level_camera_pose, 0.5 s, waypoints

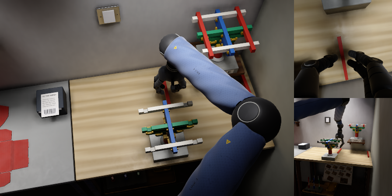R 77 1255 710, -7 100 0, -100 -7 6, 27, tips 0 -26 177, 15 24 179, -15 24 178. Base. Camera 1343, -1 88 47, 100 1 0
R519814428493600500400493506027t500500500i500500500m500500500 B500500500

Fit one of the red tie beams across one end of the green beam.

R519823429494600499402494483027
